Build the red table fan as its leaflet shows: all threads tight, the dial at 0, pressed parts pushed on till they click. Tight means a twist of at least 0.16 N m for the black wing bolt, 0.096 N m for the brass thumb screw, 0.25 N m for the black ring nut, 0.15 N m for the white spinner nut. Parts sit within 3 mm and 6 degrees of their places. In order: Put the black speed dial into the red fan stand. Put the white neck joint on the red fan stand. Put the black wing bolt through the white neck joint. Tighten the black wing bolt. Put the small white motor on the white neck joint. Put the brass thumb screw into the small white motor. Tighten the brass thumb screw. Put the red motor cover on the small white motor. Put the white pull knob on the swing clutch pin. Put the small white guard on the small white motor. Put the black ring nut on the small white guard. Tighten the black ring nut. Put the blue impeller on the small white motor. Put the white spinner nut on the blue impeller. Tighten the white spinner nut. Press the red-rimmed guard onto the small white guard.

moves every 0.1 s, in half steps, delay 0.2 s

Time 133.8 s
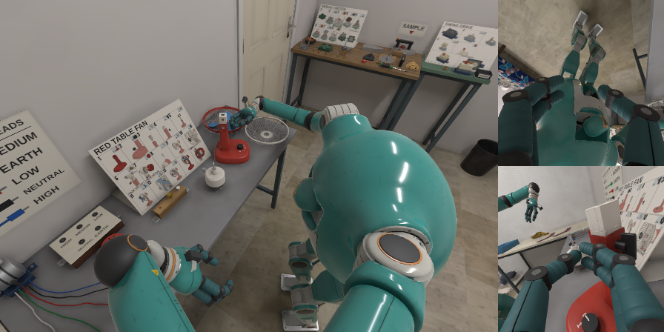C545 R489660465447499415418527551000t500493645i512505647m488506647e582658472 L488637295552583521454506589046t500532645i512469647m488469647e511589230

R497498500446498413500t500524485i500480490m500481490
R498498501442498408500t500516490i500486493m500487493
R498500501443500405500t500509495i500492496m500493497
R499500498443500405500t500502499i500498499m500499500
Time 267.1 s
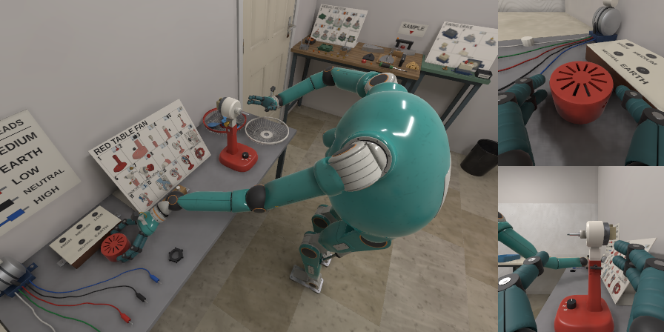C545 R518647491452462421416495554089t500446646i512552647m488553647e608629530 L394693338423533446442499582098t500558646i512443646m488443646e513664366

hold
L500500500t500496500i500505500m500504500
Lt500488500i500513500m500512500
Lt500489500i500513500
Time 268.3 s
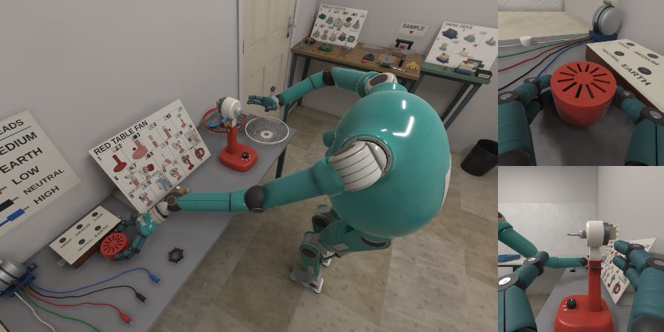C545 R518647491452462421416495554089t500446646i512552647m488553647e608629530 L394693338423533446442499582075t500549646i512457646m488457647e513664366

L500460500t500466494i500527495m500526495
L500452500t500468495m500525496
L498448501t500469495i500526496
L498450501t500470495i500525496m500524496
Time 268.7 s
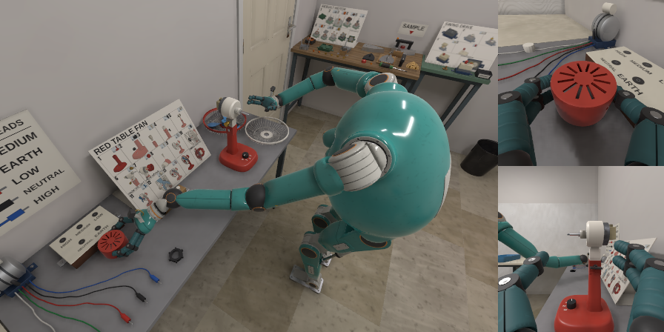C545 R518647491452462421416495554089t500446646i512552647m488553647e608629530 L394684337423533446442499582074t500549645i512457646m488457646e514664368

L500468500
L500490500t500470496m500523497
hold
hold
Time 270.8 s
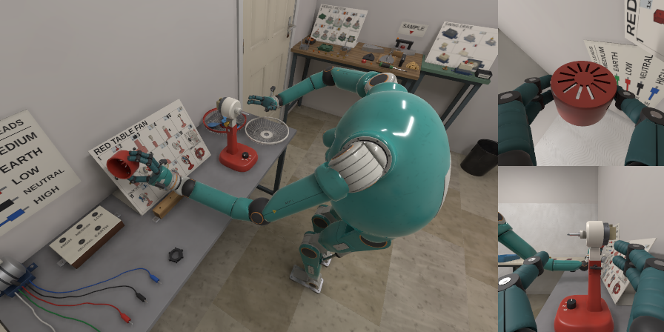C545 R518647491452462421416495554089t500446646i512552647m488553647e608629530 L408635381431428494429569485075t500549645i512457646m488458647e516668351

L521482522436504527500
L519482519436506527500
L517482517436506527500
L516484515437508529500
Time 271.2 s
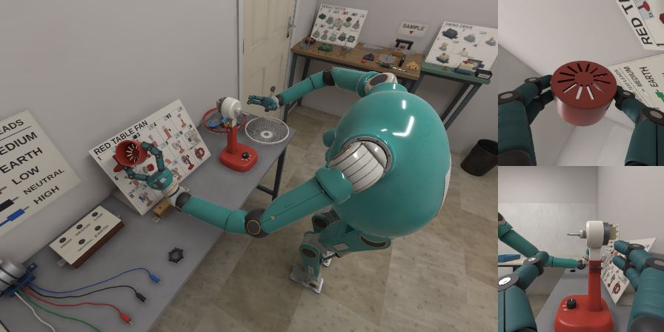C545 R518647491452462421416495554089t500446646i512552647m488553647e608629530 L414631388447422534417538459075t500549645i512457646m488457647e512662338

L517486517437508529500
L521484519438510531500
L527482523440512534500
L530482527443514537500
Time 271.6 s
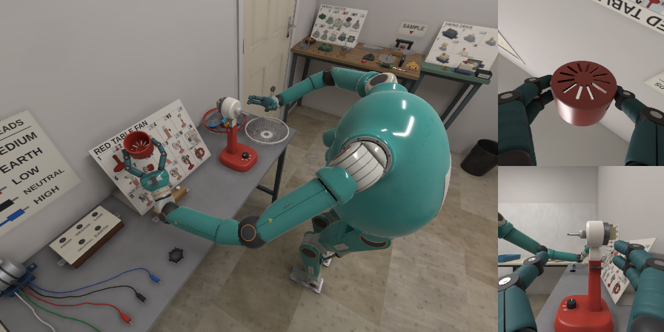C545 R518647491452462421416495554089t500446646i512552647m488553647e608629530 L418629393466438571411497454075t500549645i512457646m488457647e507649326

L535482531445516540500
L539484533446518542500
L543486535448520544500
L549488536450524544500
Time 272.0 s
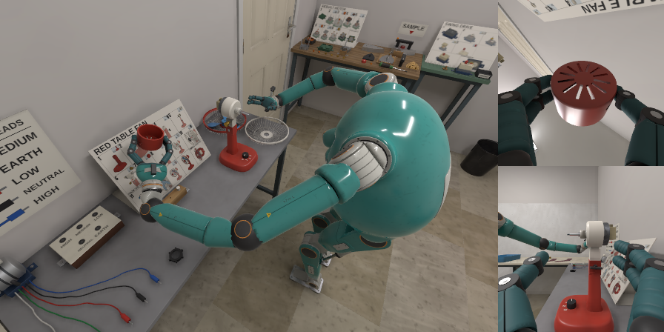C545 R518647491452462421416495554089t500446646i512552647m488553647e608629530 L427626401492471596416450478075t500549645i512457646m488457647e502634320

L552490536453528544500e482430503
L554494537456530545500
L556498536456532545500
L559504533458534544500
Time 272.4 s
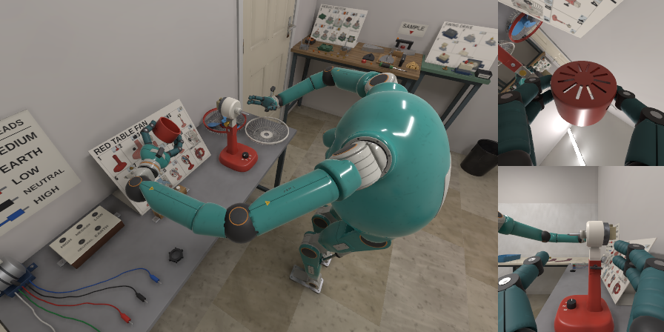C545 R518647491452462421416495554089t500446646i512552647m488553647e608629530 L440625409516508598439422516075t500549645i512457646m488457647e498620320

L564508533461536541500
L564514530463536537500
L561516525468534534500
L553518521474530529500
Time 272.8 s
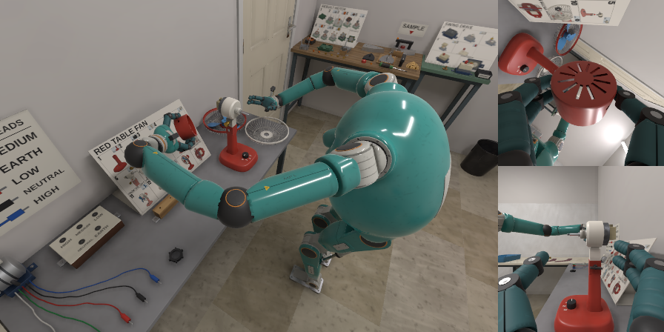C545 R518647491452462421416495554089t500446646i512552647m488553647e608629530 L452627415530540586470418549075t500549645i512457646m488457647e496610324

L543516515478526521500
L532512509485518513500
L519508506493510508500
L508504501497506502500
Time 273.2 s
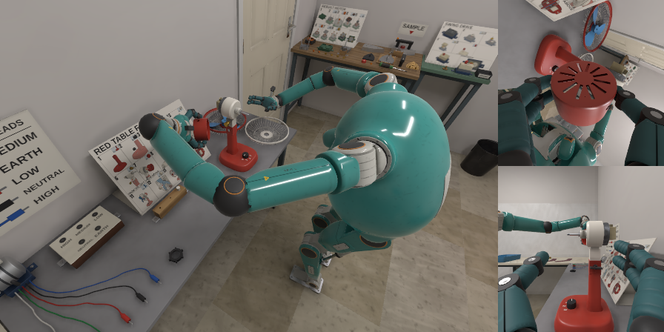C545 R518647491452462421416495554089t500446646i512552647m488553647e608629530 L464632419537563569500426567075t500549645i512457646m488457647e495606327

hold
hold
hold
hold
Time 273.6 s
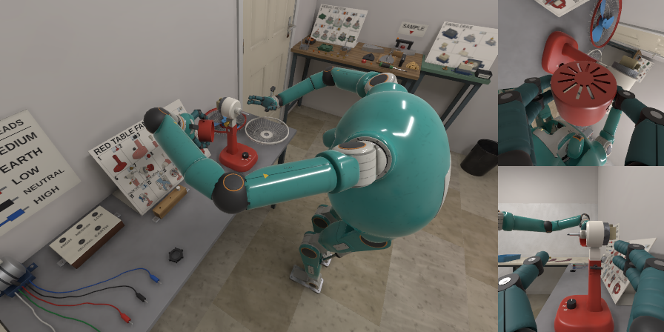C545 R518647491452462421416495554089t500446646i512552647m488553647e608629530 L465633419538564567502427568075t500549645i512457646m488457647e495606328

hold
L501498502
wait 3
B500501499
B500504495
B500509490
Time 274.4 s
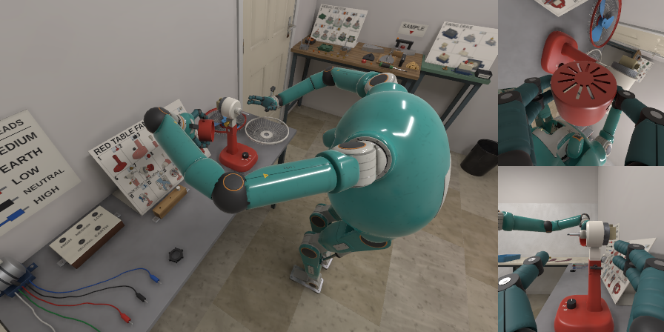C545 R518647491452462421416495554089t500446646i512552647m488553647e608629530 L465632419538564567503427568075t500549645i512457646m488457647e495606328

B501514485
B501518480
B501522475
B502526471
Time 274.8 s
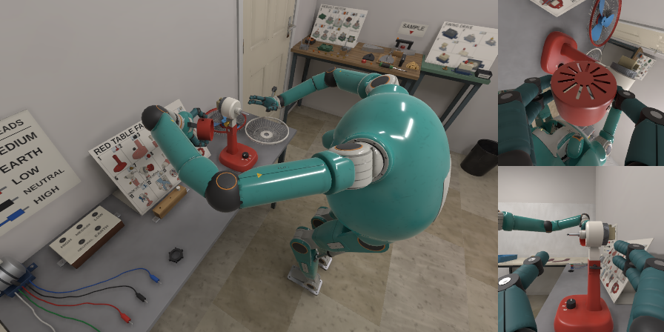C545 R519647490448462424419495558089t500446646i512552647m488553647e611629525 L463632421542564565506427568075t500549645i512457646m488457647e489606328

B502529467
B502532464
B502534462
B503535460
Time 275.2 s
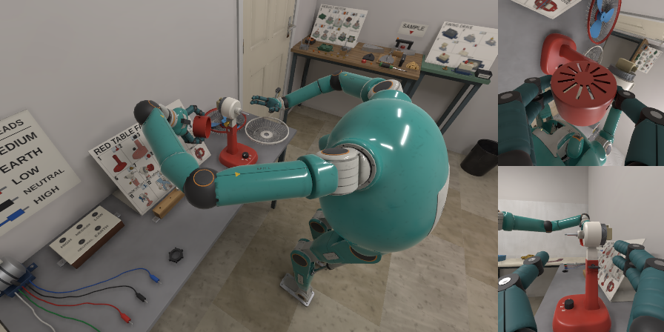C545 R521647489441462429424495565089t500446646i512552647m488553647e617629515 L459632426547564560512427567075t500549645i512457646m488457647e475606331

B503536459
B503537458
B502536458
B502535459
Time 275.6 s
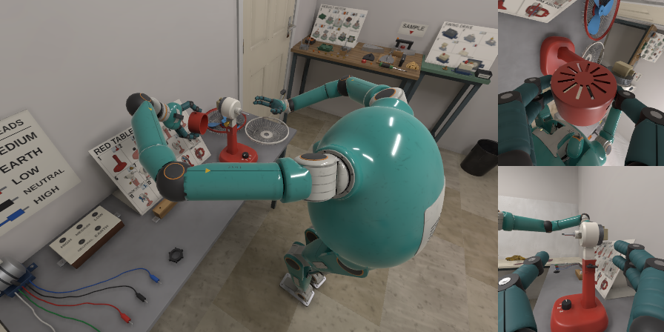C545 R524647488433462437433495574089t500446646i512552647m488553647e622629501 L454632432555564554521427565075t500549645i512457646m488457647e459606337

B502534461
B503533464
B502530467
B502527470
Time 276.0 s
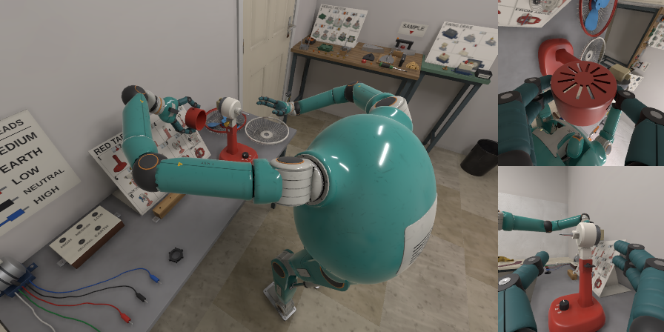C545 R527647486425462445443495582089t500446646i512552647m488553647e626629487 L451632439561564547528427562075t500549645i512457646m488457647e444606344

B501523473
B501519478
L501500502 B501515483
B501511488
